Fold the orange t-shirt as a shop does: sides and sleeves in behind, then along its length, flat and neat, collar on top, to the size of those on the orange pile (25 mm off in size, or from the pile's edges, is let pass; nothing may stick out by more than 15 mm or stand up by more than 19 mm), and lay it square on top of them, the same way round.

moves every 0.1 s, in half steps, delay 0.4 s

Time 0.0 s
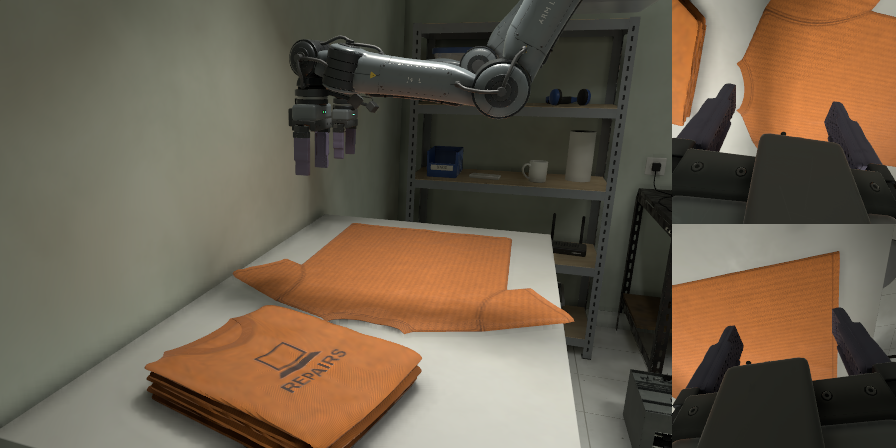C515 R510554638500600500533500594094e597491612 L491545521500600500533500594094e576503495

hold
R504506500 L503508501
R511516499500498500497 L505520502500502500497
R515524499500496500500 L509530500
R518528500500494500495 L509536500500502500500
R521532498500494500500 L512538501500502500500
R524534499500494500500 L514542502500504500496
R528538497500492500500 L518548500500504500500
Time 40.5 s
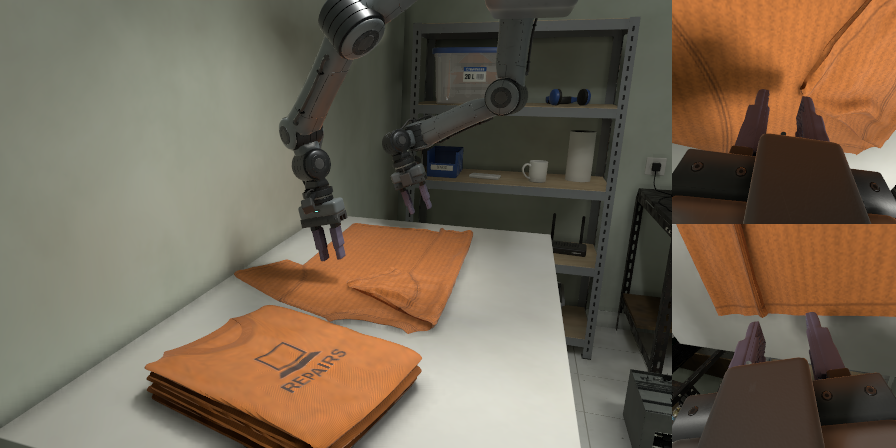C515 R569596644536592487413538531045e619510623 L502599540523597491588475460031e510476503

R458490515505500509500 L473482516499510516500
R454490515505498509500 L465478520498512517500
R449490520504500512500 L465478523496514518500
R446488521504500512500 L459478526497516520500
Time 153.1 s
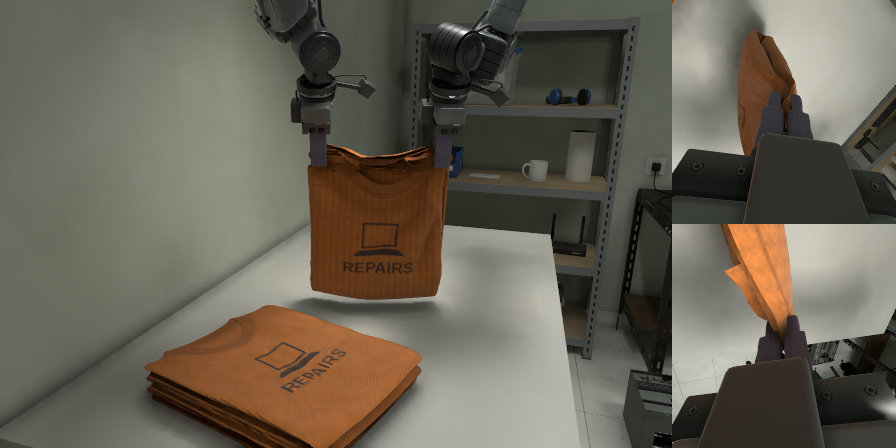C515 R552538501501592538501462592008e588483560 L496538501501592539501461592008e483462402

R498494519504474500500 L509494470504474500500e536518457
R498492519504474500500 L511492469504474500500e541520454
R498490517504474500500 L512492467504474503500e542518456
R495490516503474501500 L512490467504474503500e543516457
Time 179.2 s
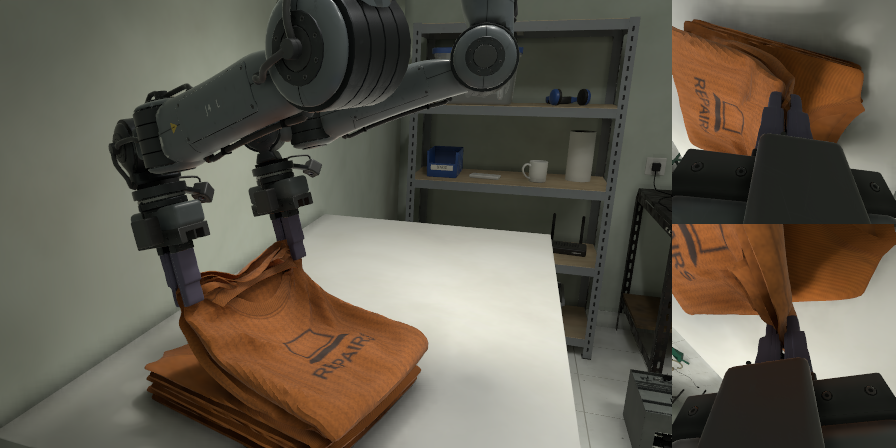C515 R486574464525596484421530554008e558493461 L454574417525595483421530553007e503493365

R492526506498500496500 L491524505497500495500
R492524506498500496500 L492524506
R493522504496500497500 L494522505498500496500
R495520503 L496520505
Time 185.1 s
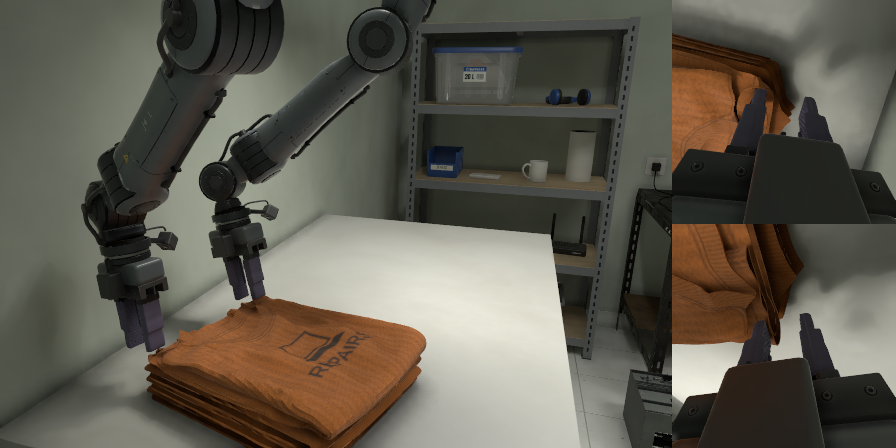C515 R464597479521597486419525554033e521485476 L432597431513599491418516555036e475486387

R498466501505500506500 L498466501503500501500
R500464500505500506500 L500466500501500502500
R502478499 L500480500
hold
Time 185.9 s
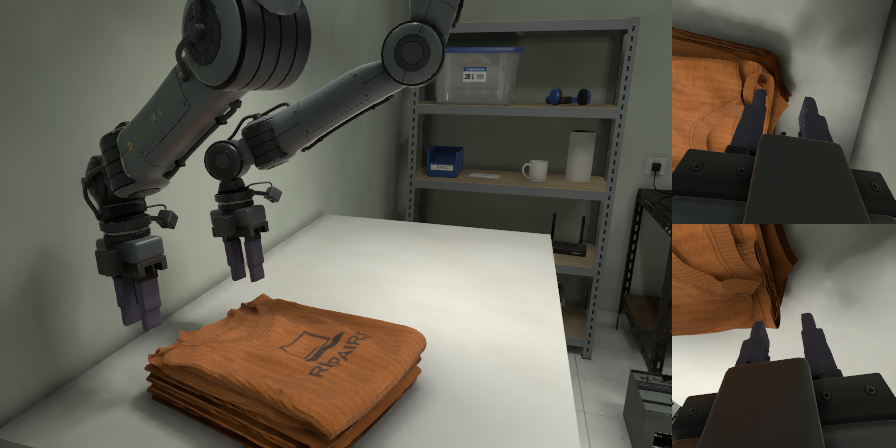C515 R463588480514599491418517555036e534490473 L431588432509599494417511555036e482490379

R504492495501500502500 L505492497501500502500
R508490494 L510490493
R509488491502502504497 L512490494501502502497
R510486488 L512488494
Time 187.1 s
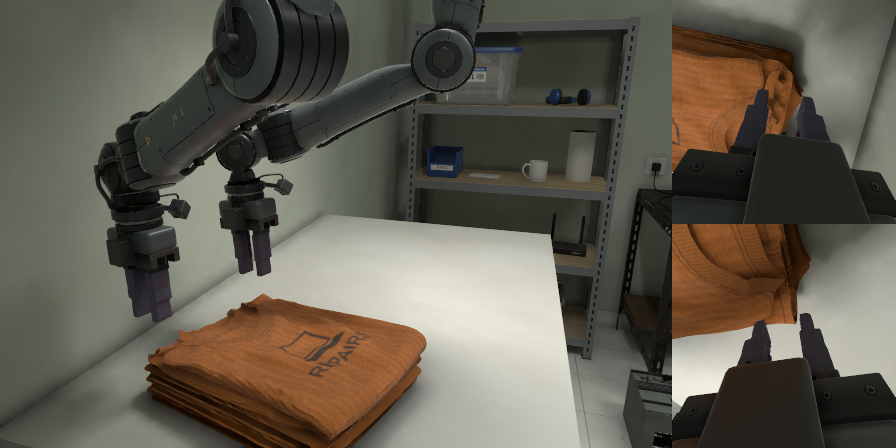C515 R468583474509599494418511556033e545492470 L437583429506600496417507556032e491492372

R527506466505500506496e537500497 L536506479505500504497
R526506471505500506500e533500503 L534508483505500504500
R521508476503500505500 L527508484502500504500
R517512485502500504500 L519510488
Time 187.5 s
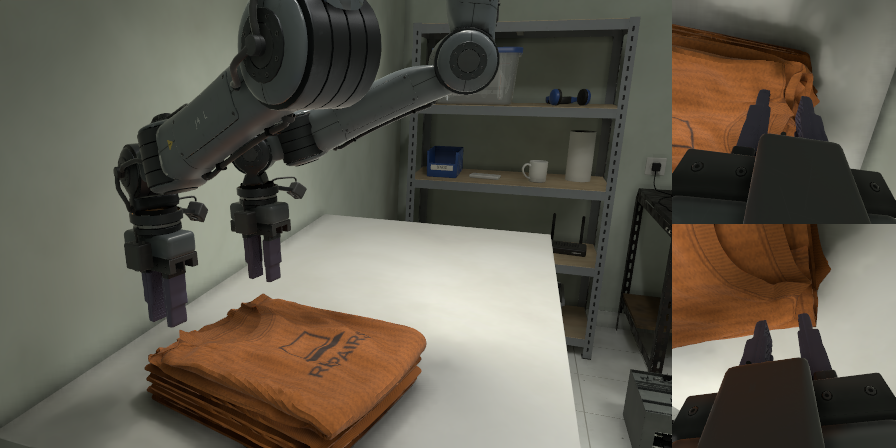C515 R473584468505600496417506556030e553493469 L444584425503600498417504556029e497493365

R514516488 L516516492
R513520491 L513522491
R512522494 L510524493e496500493
R506522495 L506522495
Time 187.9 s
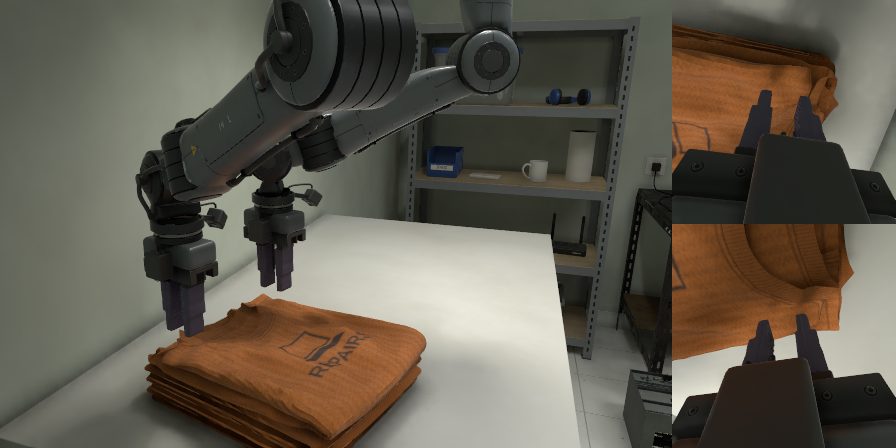C515 R478585462500600499417501556026e560493469 L451585421500600500417500556026e503493358

R503520496 L504520498
R500518500 L502518499
R501516502 L500516500
R498514501 L500514500
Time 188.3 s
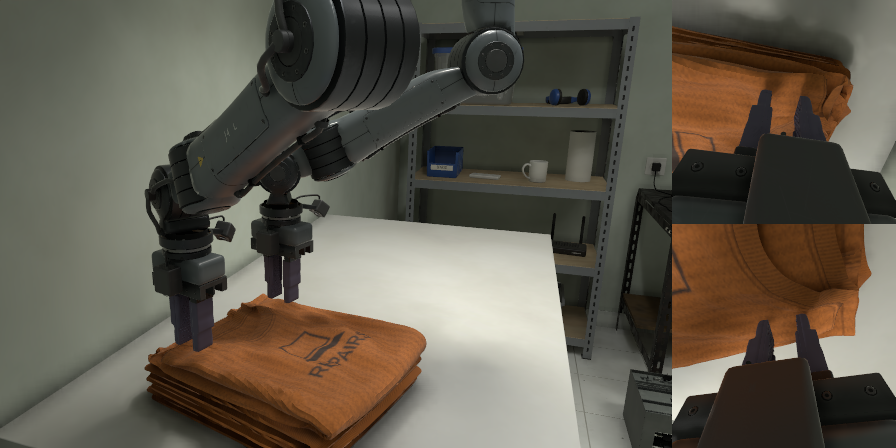C515 R481590460500600500417501556026e561493468 L454590420500600500417500556026e504493357

R500514500 L501512502
R502512499 L500512500
R500510500 L500510500
R500510500 L500510500
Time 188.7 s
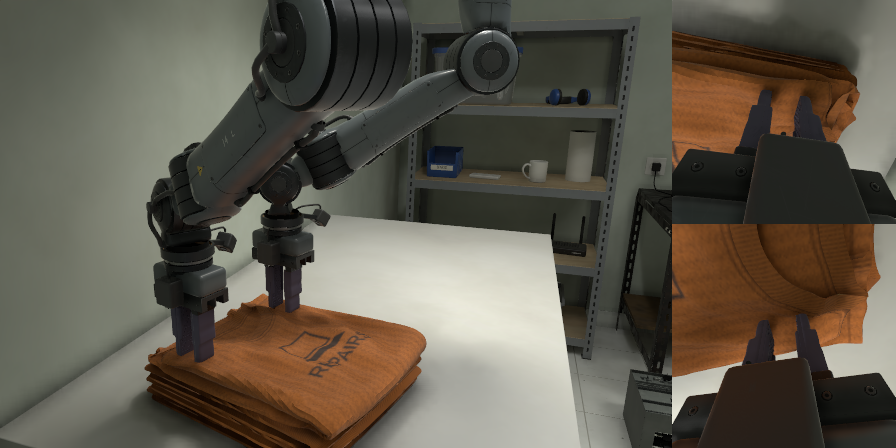C515 R481594460500600499417500556026e559493468 L454594419500600500417500556026e502493358

R500508500 L500508500
R500506500 L500506500
R500506500 L500506500
hold
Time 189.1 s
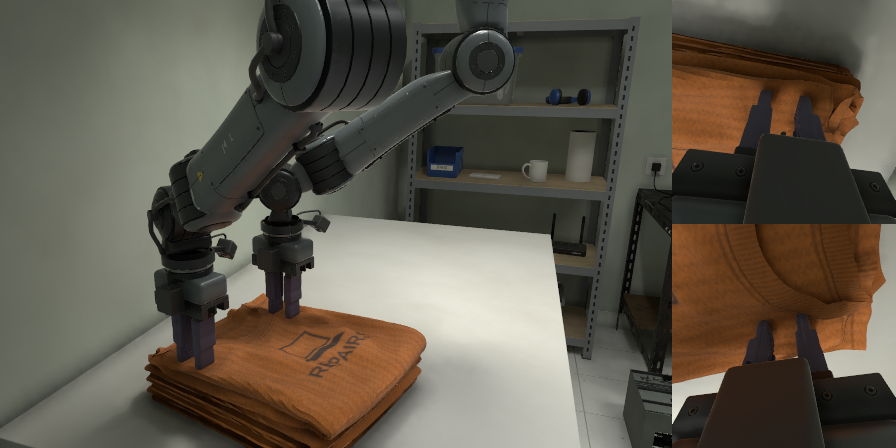C515 R481596460500600499417501556026e558493468 L454596419500600500417500556026e502493359

hold
hold
hold
hold
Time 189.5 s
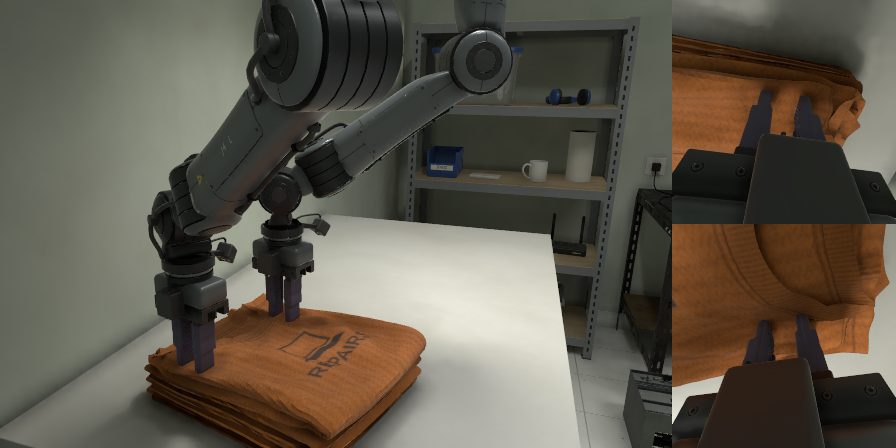C515 R481598460500600499417501556026e557493468 L454598419500600500417500556026e501493360

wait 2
R498502501
L498502501501500502500
R498502501
R499502503 L498502501
R497502506503500501500 L496502505
R495502507 L494500505
R497502506 L493500504
R497500506 L493500504
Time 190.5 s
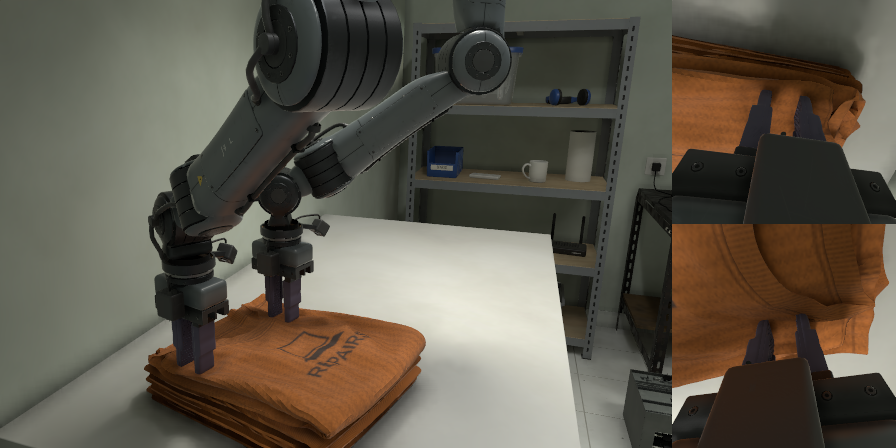C515 R481598460500600499417501556026e556493468 L454598419500600500417500556026e501493360

R495500507 L493500504
R493500508 L493502504
R494500505 L493502504
R496500505 L495500503
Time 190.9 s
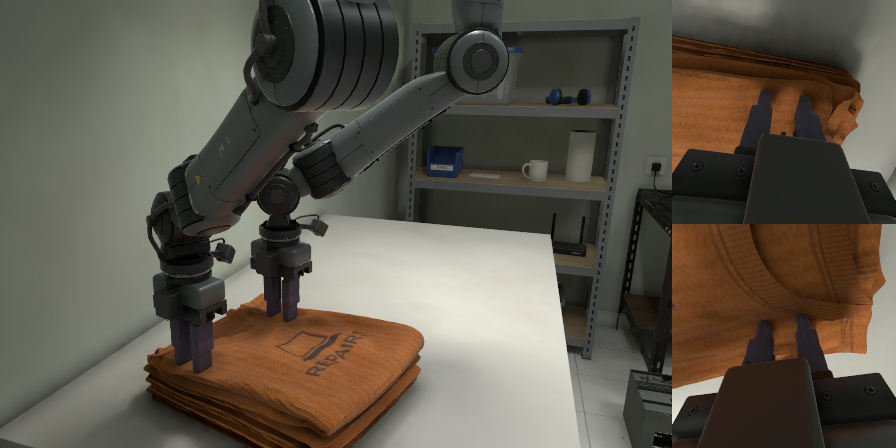C515 R480598461500600501417500556026e555493468 L453598420500600500417500556026e500493361

hold
hold
hold
hold
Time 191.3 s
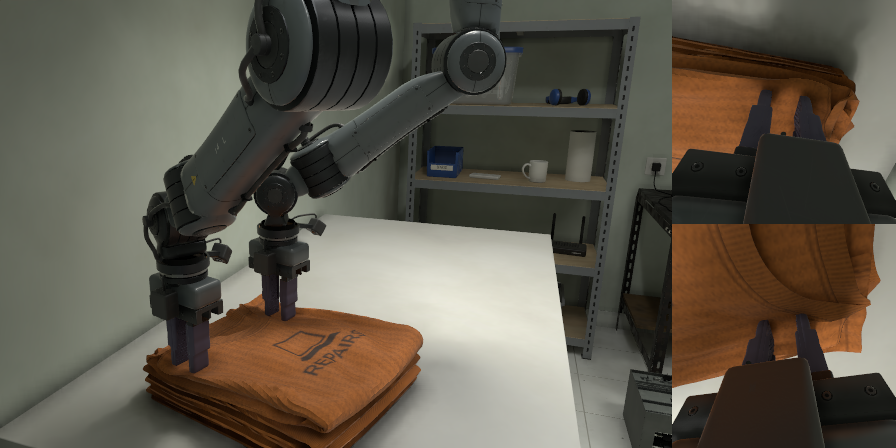C515 R479598463500600501417500556026e555493469 L451598421500600500417500556026e499493362

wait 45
R499500503 L499500503
L497500504
R497498504 L496498505500498500500
R496498505 L495498503
R495500507 L493498504
R495500507497500499500 L494500505
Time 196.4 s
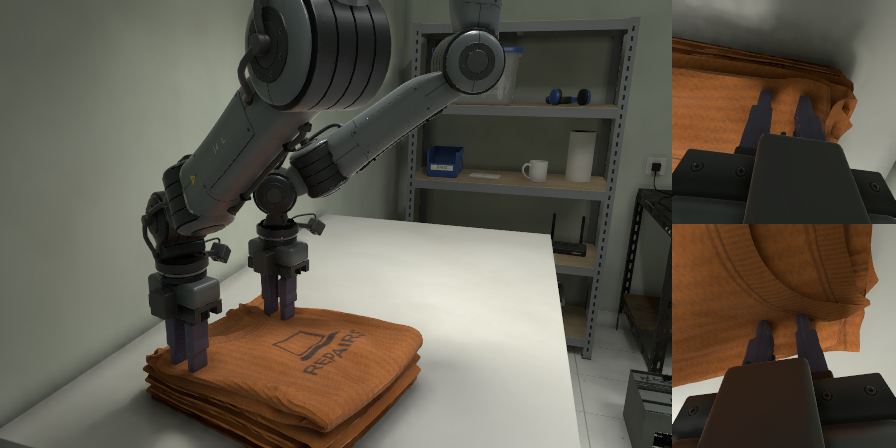C515 R479598463500600500417500556026e554493469 L451598421500600500417500556026e499493362

R495500507 L492500506
R495500507 L491500505
R497500506 L493500504
R497500506 L493500504
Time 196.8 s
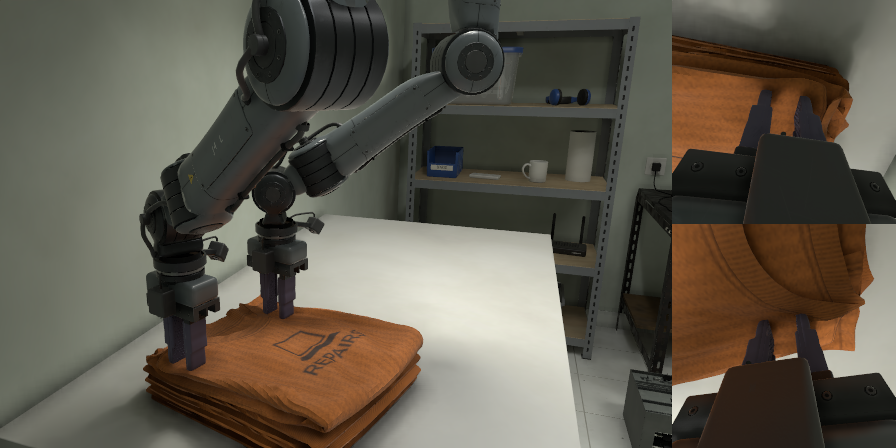C515 R478598464500600501417500556026e554493469 L450598422500600500417500555026e498493363

R497500506 L494500505
R496500505 L495500503
hold
hold
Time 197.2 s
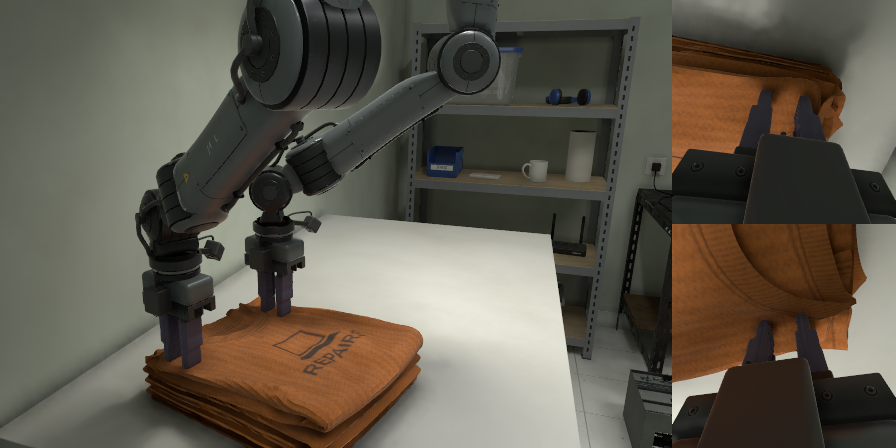C515 R477598465500600499417501556026e553493469 L448598423500600500417500555026e497493365

hold
hold
hold
hold
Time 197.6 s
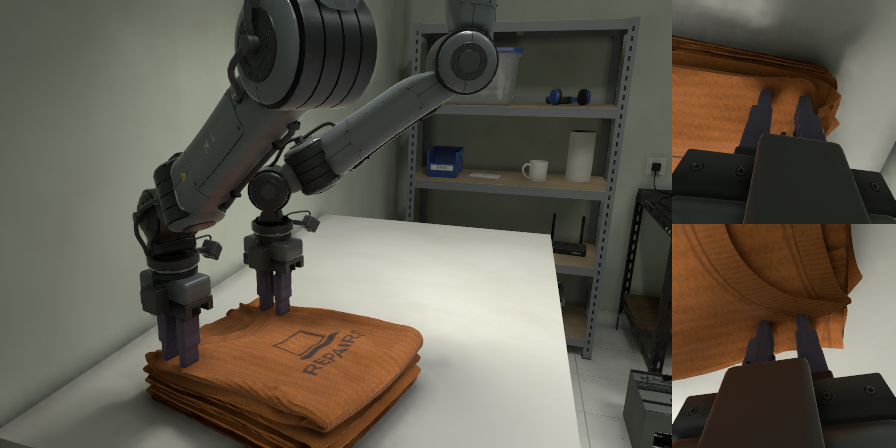C515 R477598466500600499417501556026e552493470 L447598423500600500417500555026e496493365

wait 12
R500502500501498502500
L498502501
R500502500504500503500 L498504501501500502500
R498504501 L498504501502502504500
R500504500504500503500 L500502500502502504500
R500502500503500505500 L500502500504500503500
R498500501502500504500 L498502501
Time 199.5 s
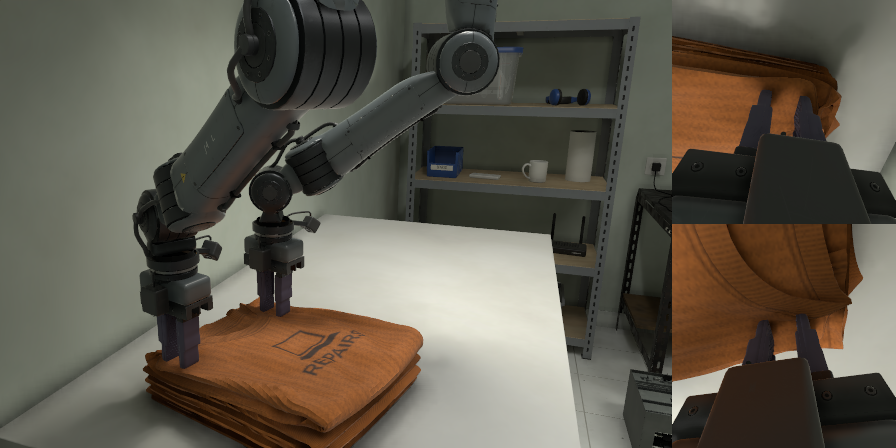C515 R477598466499600500417499555026e552493470 L447598423500600500417500555026e496493365

R497502504 L496502502501500502500
R494502505 L493500504
R496500505501500502500 L493500504
R494500505 L492500506
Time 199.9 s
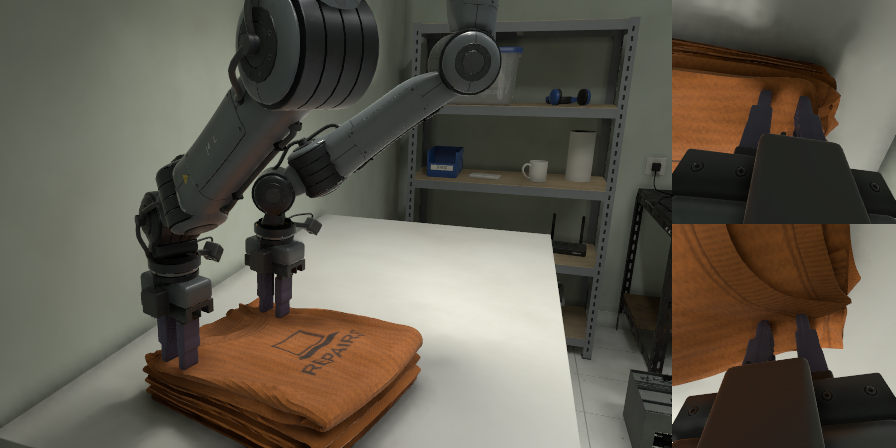C515 R477599466496600502417496555026e553493470 L447599423497600502417497556026e497493364

R492500506 L490500507501500502500
R490500507 L489500506
R494500505 L491500505
R496500505 L494500505
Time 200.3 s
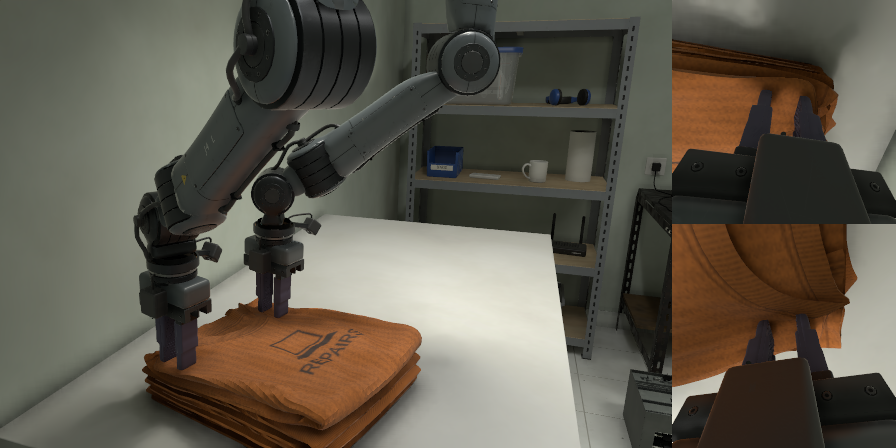C515 R476599467496600503417495555026e553493470 L446599424497600502417496556026e496493365

R496500505501500502500 L494500505
hold
hold
hold
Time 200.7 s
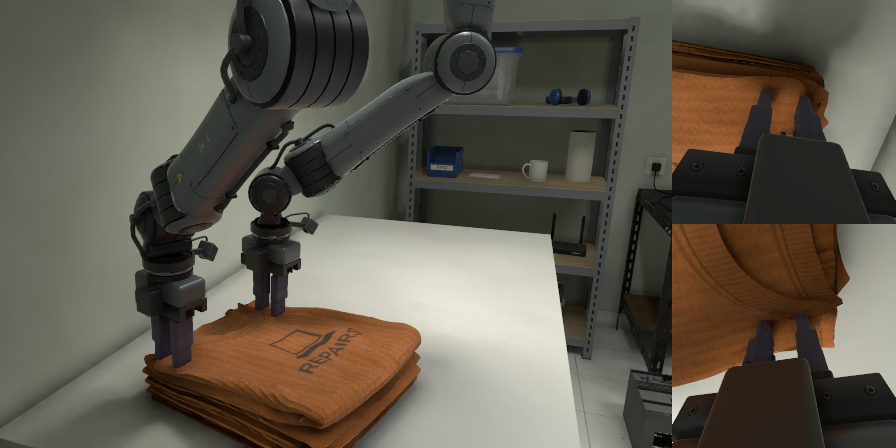C515 R474599468496600503417495555026e552493471 L444599425496600503417495556026e495493366

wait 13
R500498500 L500498500
R500494500 L500494500
R500490500499500498500 L499490498
R500488500 L500488500
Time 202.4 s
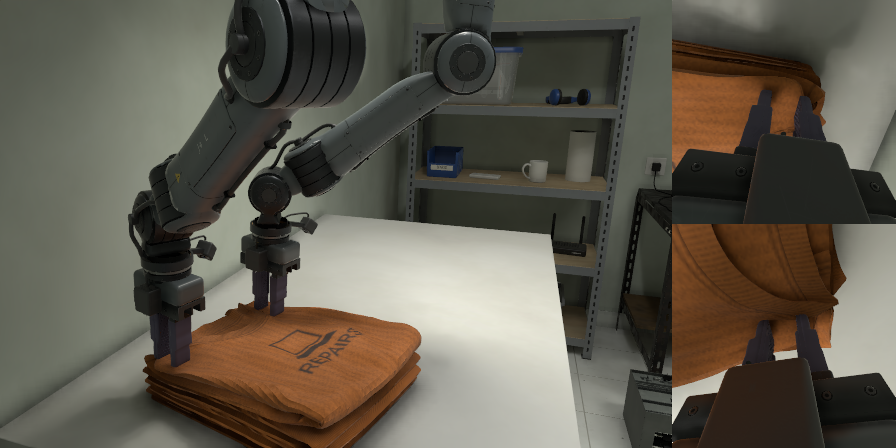C515 R474599469495600503417494555026e551493471 L444599426496600503417495556026e494493367

R500488500499500498500 L502488499
R502486499 L504488498499500498500
R502486499499500498500 L505486497
R504486495498500496500 L506484499499500498500
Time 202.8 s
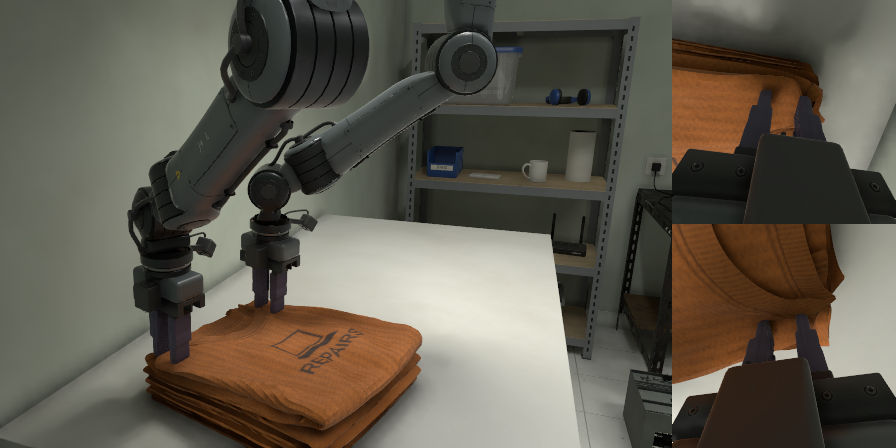C515 R474597469496600503417495555026e552493471 L443597425496600503417495556026e495493366

R511484490 L514484493498500496500
R519484484498500496500 L520484487498500496500
R525488478498500496500 L529488483496500497500e516500474
R525492478498500496500 L533494481e516498474
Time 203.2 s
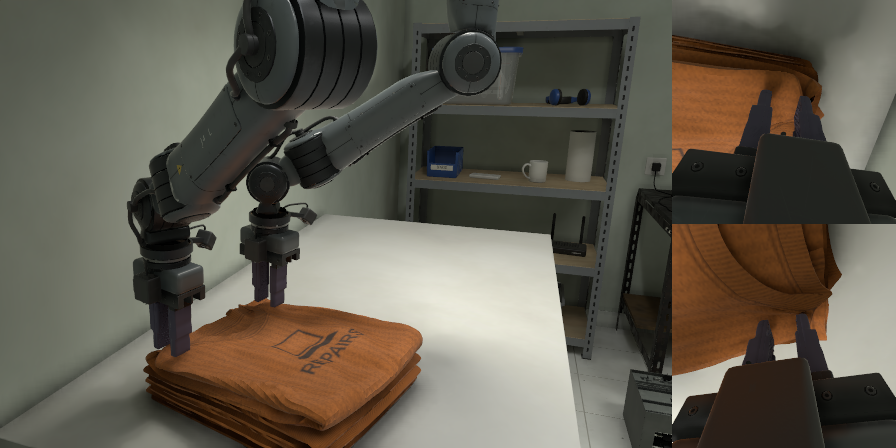C515 R474594468497600502417496555026e554493471 L444594425497600502417496556026e496493365

R528500476 L534502478499500498500e521498476
R530508475 L536508482
R527512479 L529512483
R518514486 L522514486
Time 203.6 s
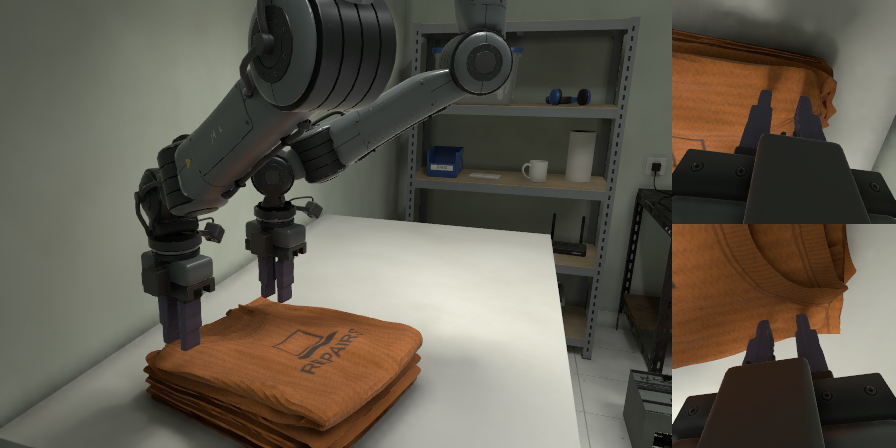C515 R478591465500600501417499556026e558493470 L449591422499600500417499556026e500493361

R510514493 L510514493
R503514496 L504514498
R502514499 L502514499
R500514500 L500514500
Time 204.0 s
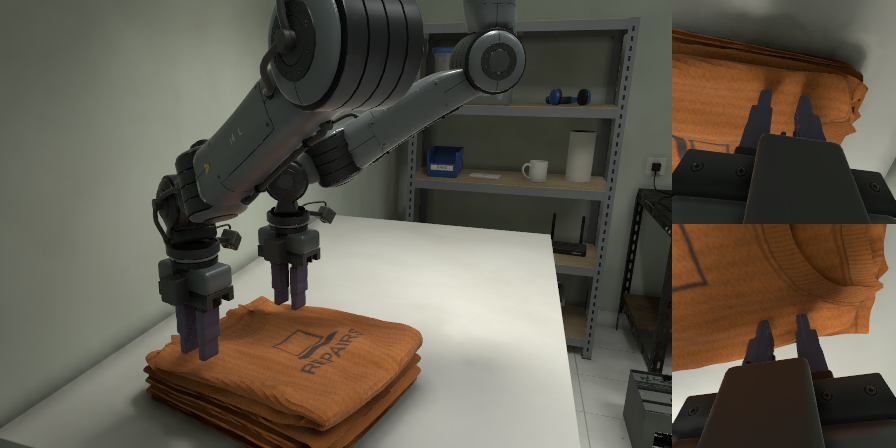C515 R484593460500600501417500555026e562493469 L456593418500600500417500556026e504493356

R500514500 L500514500
R498512501 L500512500
R500510500 L500510500
R500510500 L500508500
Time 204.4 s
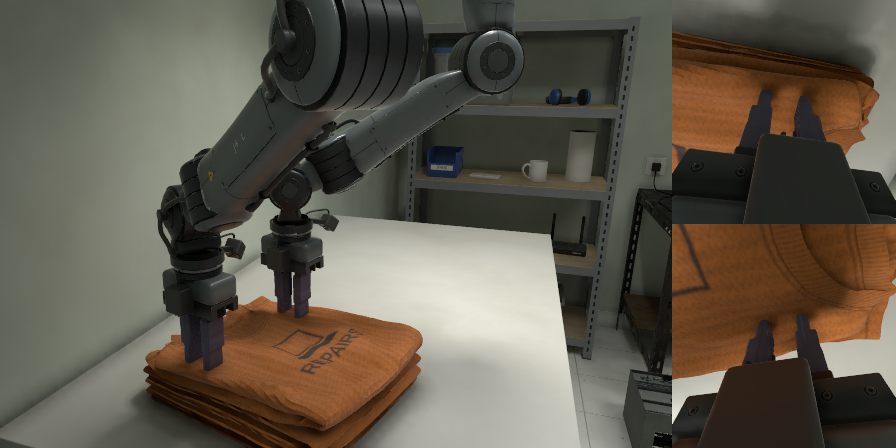C515 R485596459500600501417500555026e562493469 L457596418500600500417500556026e504493356

L500506500
hold
hold
hold
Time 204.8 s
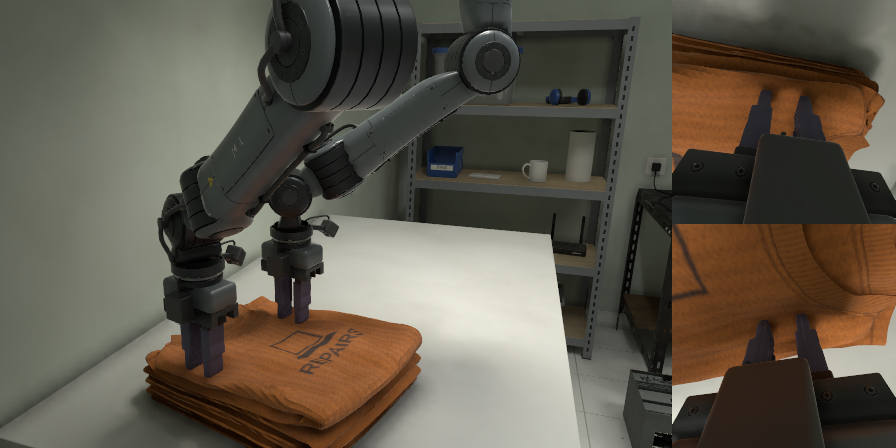C515 R485598459500600501417500555026e560493469 L457598418500600500417500556026e503493358

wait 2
R501502502498500501500 L498502501
L499502503
R498502501 L499502503
R496502502 L496502502
R496502502 L495500503
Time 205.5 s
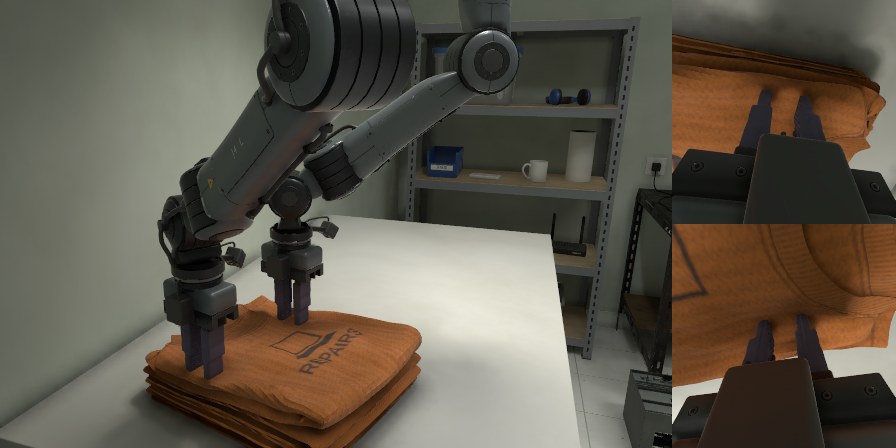C515 R485599459500600500417500555026e559493469 L457599418500600500417500556026e503493358

R497502504 L496500505
R496500505 L496500505
R494500505 L494500505
R494500505 L491500505
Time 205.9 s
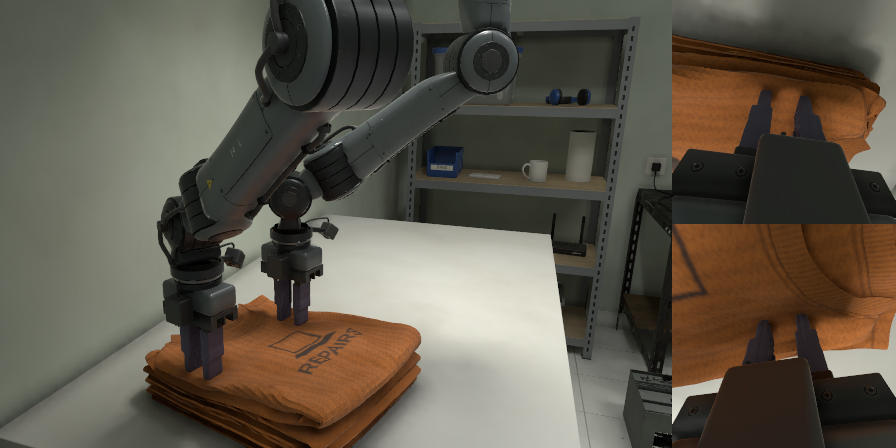C515 R485599460500600500417500555026e559493469 L457599418500600500417500556026e503493359

R494500505 L491500505
R494500505 L493500504
R495500507 L493502504
R495500507 L493502504
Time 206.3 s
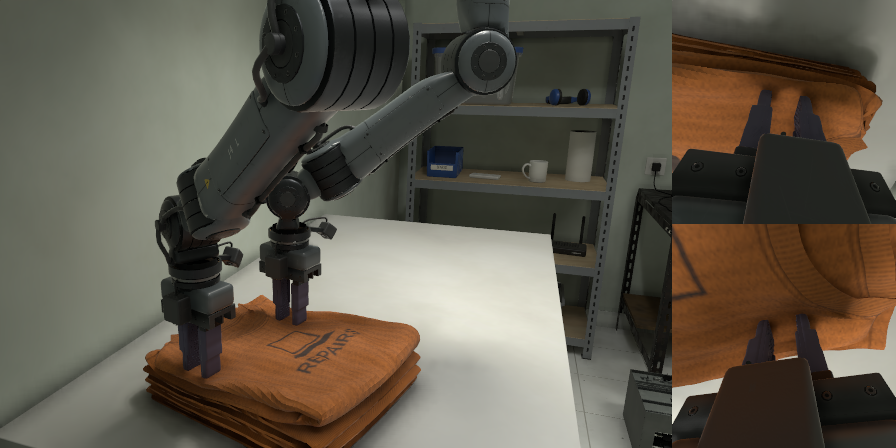C515 R484599460500600500417500555026e558493469 L456599419500600500417500556026e502493360

R495500507 L491500505
R496502505 L491500505
R496502505 L493500504
R497500504 L496500502
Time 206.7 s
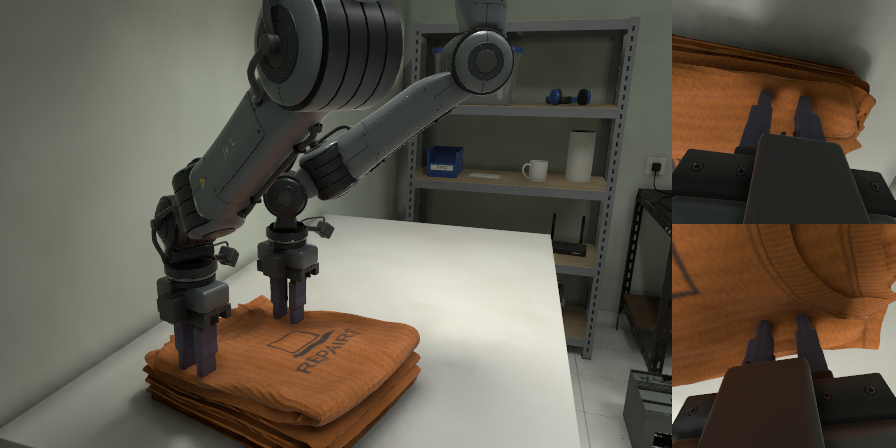C515 R483599462500600500417500555026e558493469 L454599420500600500417500556026e501493361

R499500503 L498500501
hold
hold
hold
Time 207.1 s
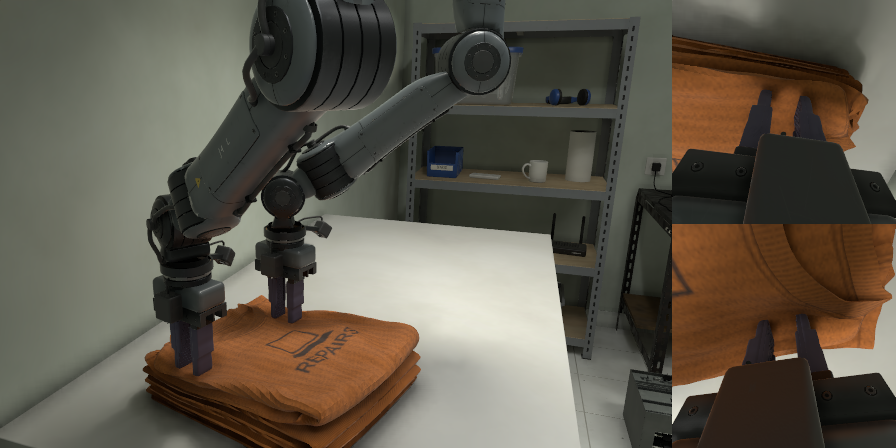C515 R482599463500600500417500555026e557493469 L453599420500600500417500556026e500493362

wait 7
L498502501
R498502501500502500500
R498504501 L498504501
R498504501
R498504501 L498504501
R496504502 L498504501
L496504502
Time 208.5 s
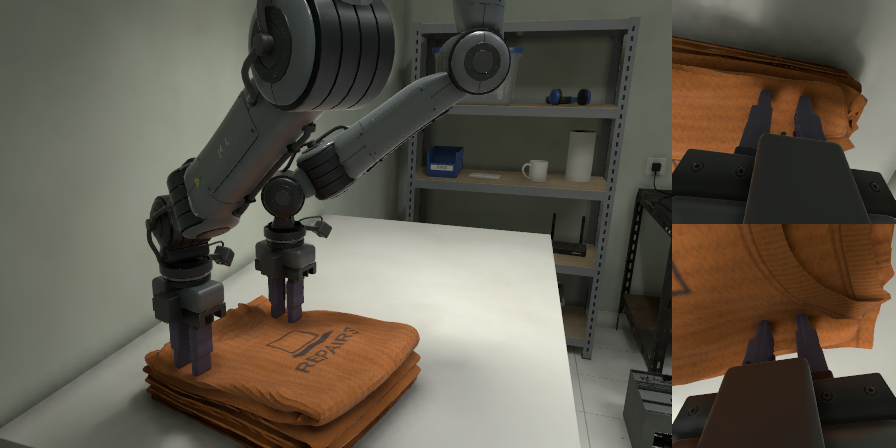C515 R482600463500600500417500556026e556493469 L452599420500600500417500556026e500493362

R496502502
R496502505 L496502502
R496502505 L495502503
R496502505 L493502504
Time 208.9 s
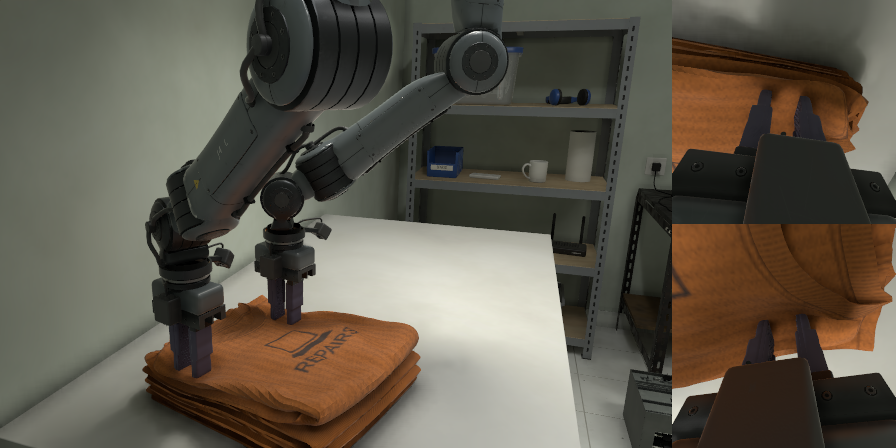C515 R482600463500600500417500556026e555493469 L452600420500600500417500556026e499493363

R494502505 L493502504
R492502506501500502500 L493502504
R494502505 L494500505
R496502505 L494500505
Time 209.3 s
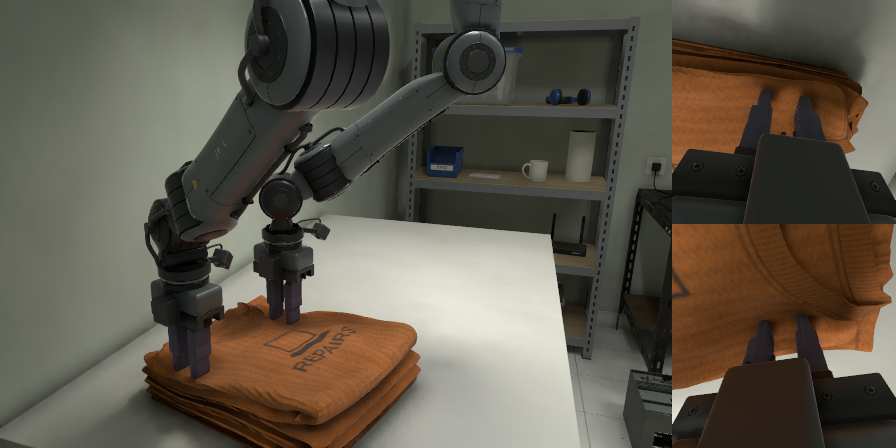C515 R481601463500600500417500556026e555493469 L452601421500600500417500556026e499493363

R495500507 L493502504499500498500
R495500507 L493502504
R496500505 L493500504
R497502504 L495500503
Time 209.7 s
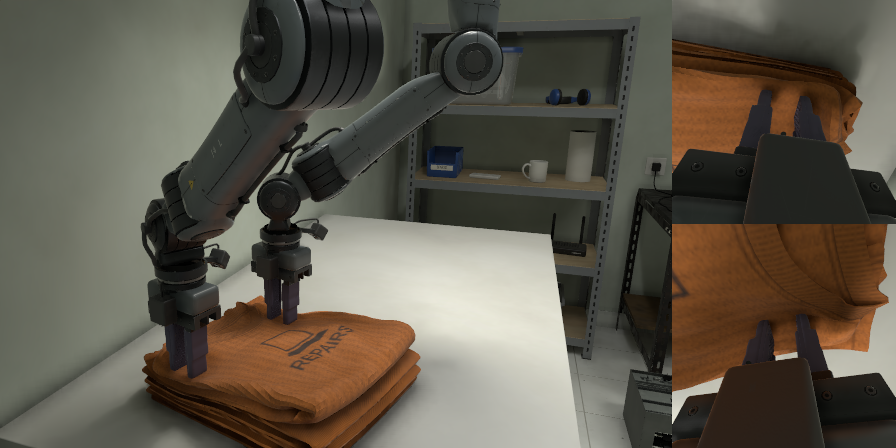C515 R480601464500600500417500556026e554493470 L450601422500600500417500556026e497493364

L495500503
R497500504
L498502501
hold
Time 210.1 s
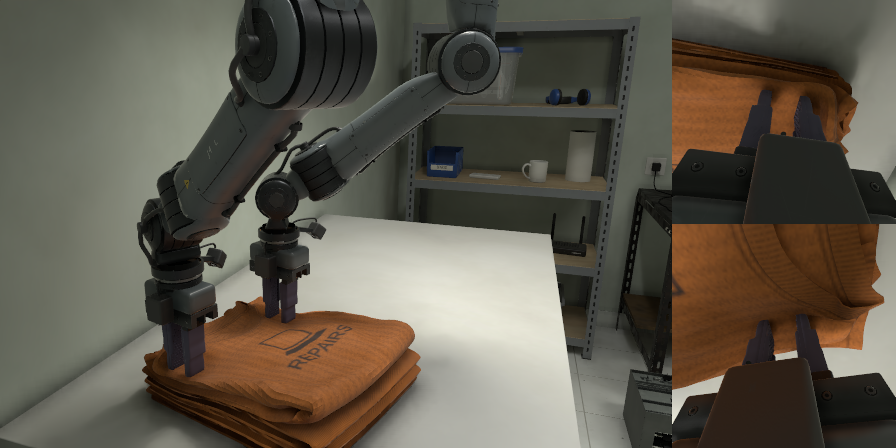C515 R479601465500600500417500556026e553493470 L449601422501600500417501556026e496493366

hold
hold
hold
hold
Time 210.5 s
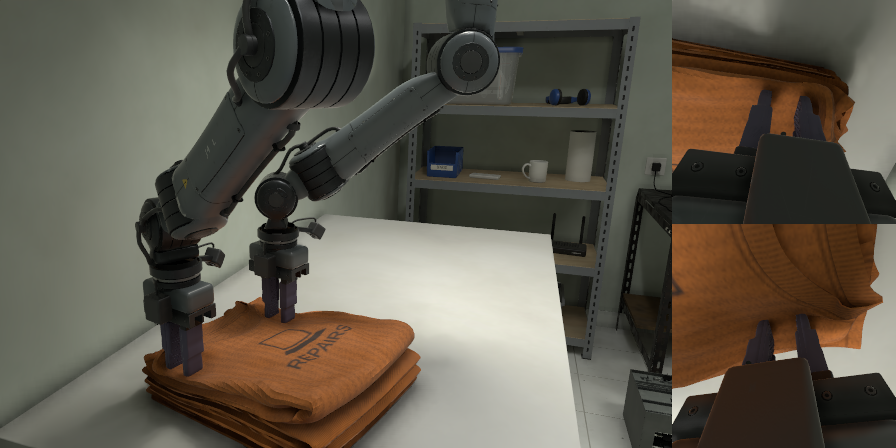C515 R479601466500600500417500556026e553493470 L449601422501600500417501556026e496493366

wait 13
R498498501 L500496500
R498492501 L500492500
R500488500 L498488501
R500486500 L498484501501500502500
R500482500e510500493 L500480500
R502478499 L502478499
R501474497 L503474501
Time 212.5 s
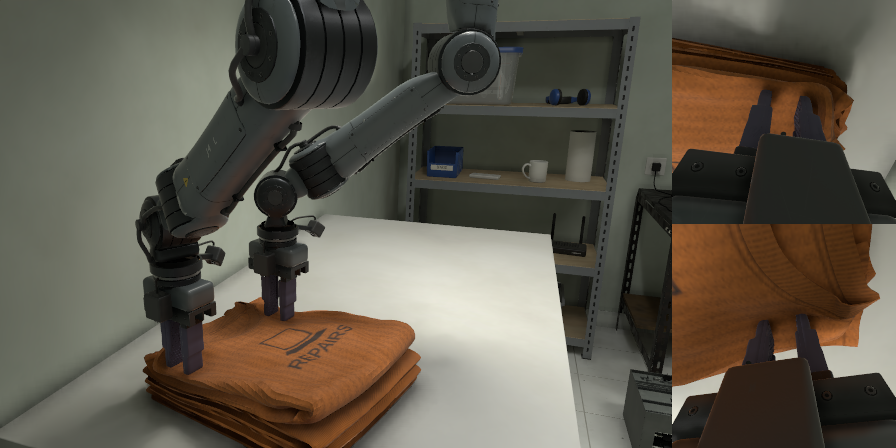C515 R479600466500600500417500556026e553493470 L449600422501600500417501556026e496493366

R501470502 L503470501
R504466498 L505466497e510500477
R505460493 L510460493
R513454486 L515454490
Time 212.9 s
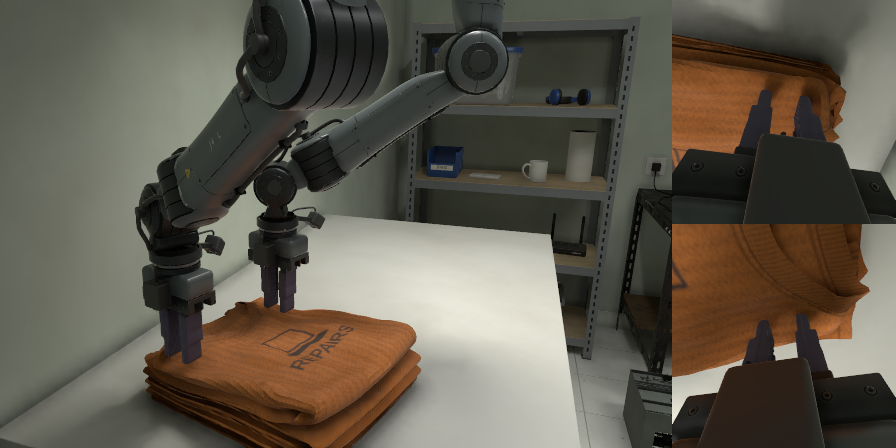C515 R479595466499600500417500556026e556493469 L449595422500600500417500556026e498493363

R520450483 L526450489500498500500
R527450477 L535450484
R529454474 L537454481
R532462474 L537462481
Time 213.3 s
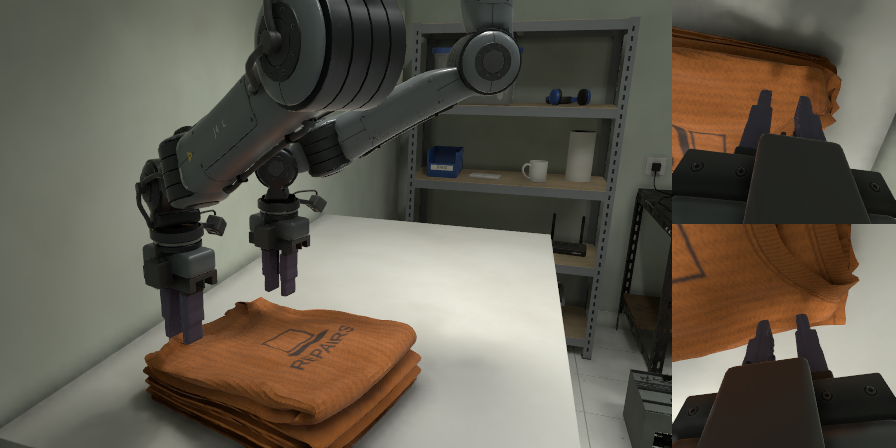C515 R480587465499600500417499556026e561493470 L450587422500600500417500556026e501493359

R532470474 L536470479
R531474473 L539474480
R535478473499500498500 L541478479
R536482474 L539482480
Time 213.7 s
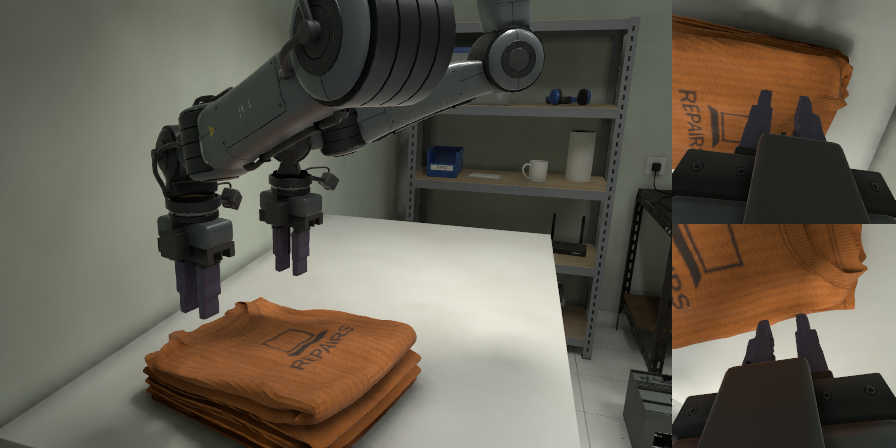C515 R486576460499600500417499556026e570492471 L458576418500600500417499555026e509492351

R535484473 L538486478
R535488475 L536488479
R531492477 L533492481
R524494481 L528494485
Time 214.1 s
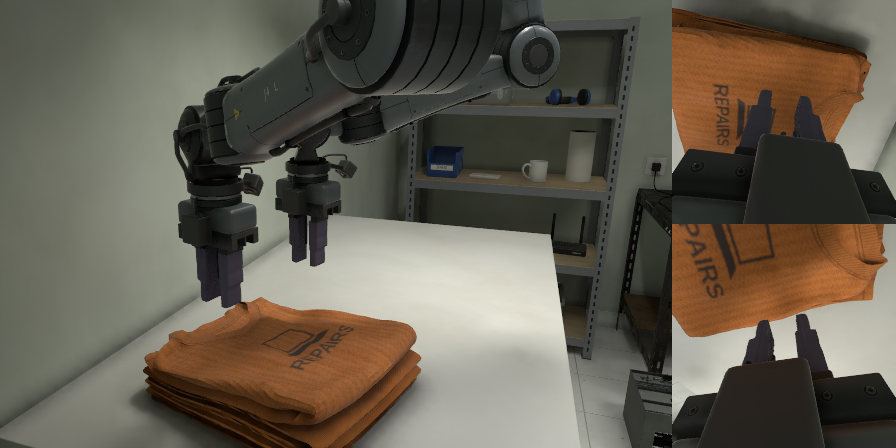C515 R493571454500600500417500556026e577491474 L466570414500600500417499555026e514489342

R519496485 L521496489
R512498492 L513498495
L504500498
R500500500
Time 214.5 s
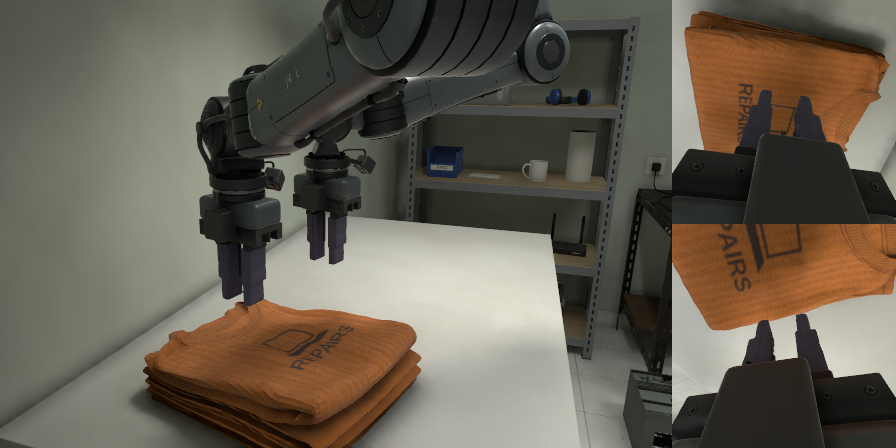C515 R500568449500600500417500556026e582489478 L474568409500600500417499555026e517486335

hold
R502502499 L502500499
R507504496 L505504493
R516506492500500500503 L511508487500500500503
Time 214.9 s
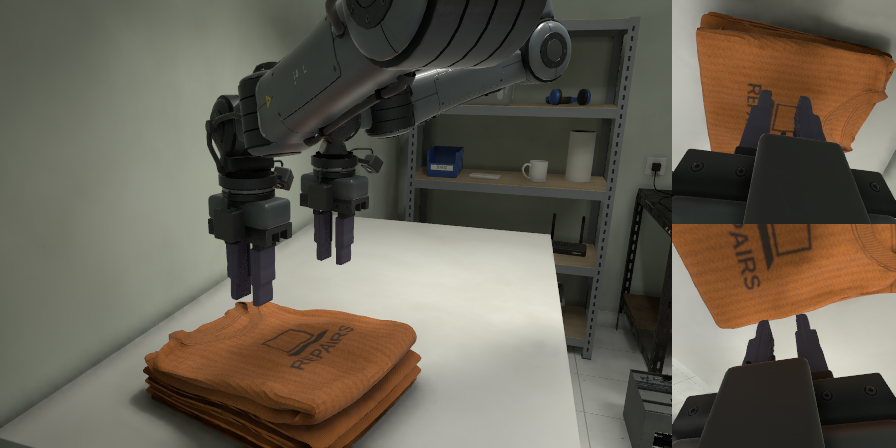C515 R502568447500600500417500556026e583489479 L476568408499600500417499555026e518485332

R523510488 L519510484
R524514485500500500506 L524512481500502500505e498490479
R526516484 L525516478
R529516483 L526518475500500500504
R532518483 L528520476
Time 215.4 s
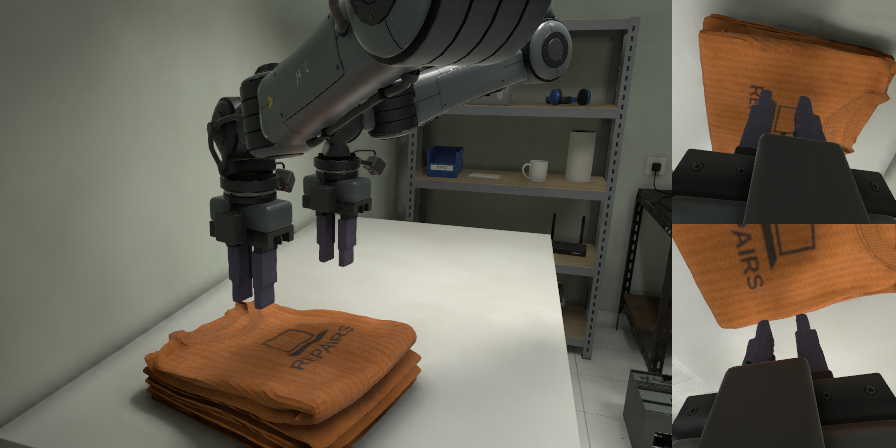C515 R504568446500600500417500556026e584488480 L478568407500600500417499555026e518485331

R532522483502500499506 L526522475500500500503
R529524483 L524524476
R528526485e510498493 L523526479500500500503
R528530488e511498487 L520528483
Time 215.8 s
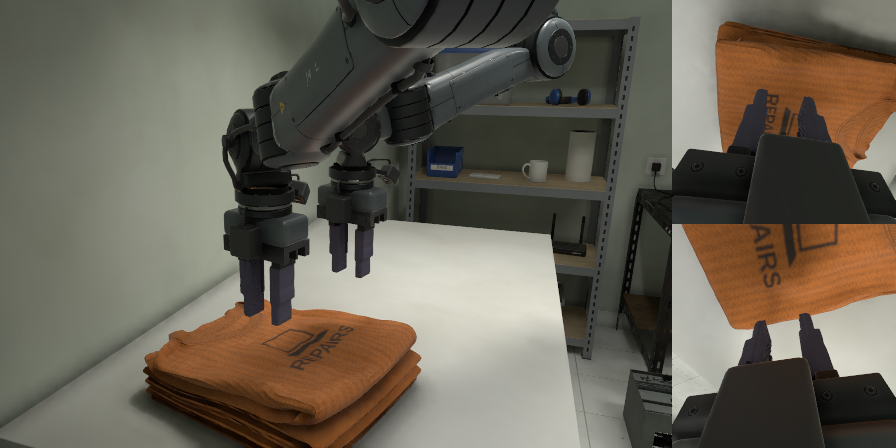C515 R510572443500600500417500556032e586487481 L483572402500600500417500556034e519482326

R521530489500498500500e507498487 L517530485
R519534493e503500489 L513534486
R519536493500500500503 L512538489
R516536496 L510538493
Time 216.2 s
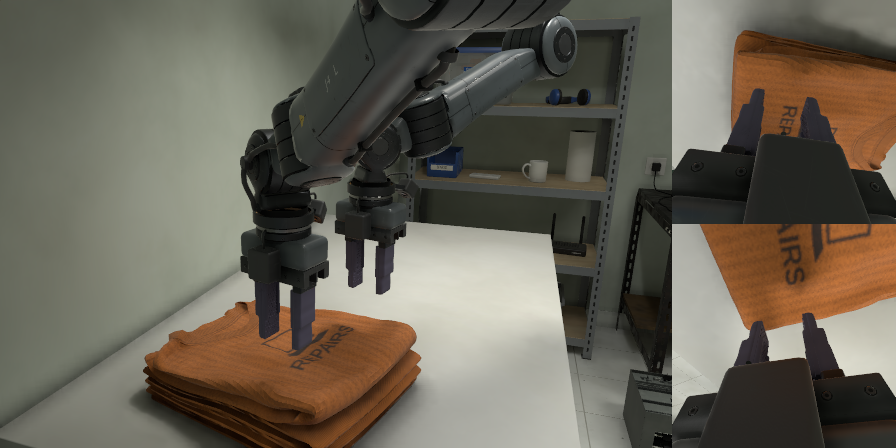C515 R517577439500600501417500556038e587487481 L489577397500600500417500556040e520480323

R510536497 L506536495
R505534497 L503532496e492508511
R502528499 L501528497
R500526500 L501526497
